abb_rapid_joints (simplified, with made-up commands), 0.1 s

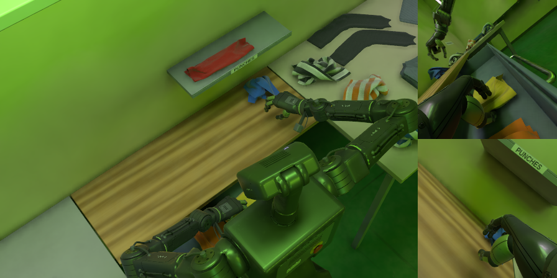R joints 44 91 -75 110 -12 -7 95, 465 -397 887, 40 11 -91, 88 23 42, 34, tips 15 22 124, 24 71 126, 7 72 125, -10 40 66, -21 39 60. L joints 50 27 -104 96 69 -12 -25, 290 -76 696, 0 -31 -95, -1 95 -31, 35, tips 15 -22 125, 23 -72 126, 6 -71 125, -10 -40 66, -21 -39 60. Torso joints 416. Base. Camera -325 439 2433, 46 -31 -83, -62 -79 -5
T_ROB_R: MoveAbsJ [43.9,90.6,-74.6,110.5,-12.1,-6.9,94.7], v10, fine, tool0;
T_ROB_R: g_MoveTo 33.9;
T_ROB_R: Set_thumb [15.2,22.5,124.5];
T_ROB_R: Set_index [24.0,71.1,125.6];
T_ROB_R: Set_middle [6.6,71.7,125.5];
T_ROB_R: Set_ring [-9.7,39.9,66.3];
T_ROB_R: Set_little [-21.5,39.1,59.6];
T_ROB_L: MoveAbsJ [49.7,26.6,-104.4,96.1,68.8,-11.9,-24.8], v10, fine, tool0;
T_ROB_L: g_MoveTo 34.9;
T_ROB_L: Set_thumb [14.7,-21.8,124.6];
T_ROB_L: Set_index [23.5,-71.9,125.7];
T_ROB_L: Set_middle [6.4,-71.5,125.3];
T_ROB_L: Set_ring [-9.6,-40.3,65.7];
T_ROB_L: Set_little [-21.3,-39.2,59.6];
Set_torso [416.1];
Set_base [0.0,0.0,0.0];

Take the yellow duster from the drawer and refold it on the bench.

T_ROB_R: g_MoveTo 34.0;
T_ROB_R: Set_thumb [15.3,22.3,124.5];
T_ROB_R: Set_middle [6.6,71.7,125.4];
T_ROB_R: Set_ring [-9.8,40.7,66.0];
T_ROB_R: Set_little [-21.3,39.1,59.7];
T_ROB_L: MoveAbsJ [49.7,27.1,-104.0,96.8,68.3,-12.4,-24.4], v30, fine, tool0;
T_ROB_L: g_MoveTo 34.8;
T_ROB_L: Set_thumb [15.2,-21.2,124.5];
T_ROB_L: Set_index [23.9,-72.3,125.7];
T_ROB_L: Set_middle [6.4,-71.3,125.7];
T_ROB_L: Set_ring [-9.6,-40.4,66.2];
T_ROB_L: Set_little [-20.6,-39.6,58.9];
